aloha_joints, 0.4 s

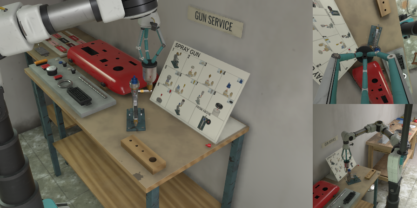R joints 107 35 -108 101 102 -79 -63, 593 -132 260, 0 1 -100, -59 81 1, 13, tips 0 -14 198, 11 7 198, -11 7 198. Torso joints 471. Base. Camera -129 -1076 814, 53 65 -54, 78 -63 0
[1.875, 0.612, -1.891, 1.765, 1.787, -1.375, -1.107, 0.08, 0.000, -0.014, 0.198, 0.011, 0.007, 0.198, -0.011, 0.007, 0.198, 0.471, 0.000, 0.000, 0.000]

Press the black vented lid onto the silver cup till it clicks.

[1.879, 0.613, -1.888, 1.767, 1.794, -1.380, -1.108, 0.07, 0.000, -0.014, 0.198, 0.011, 0.007, 0.198, -0.011, 0.007, 0.199, 0.471, 0.000, 0.000, 0.000]
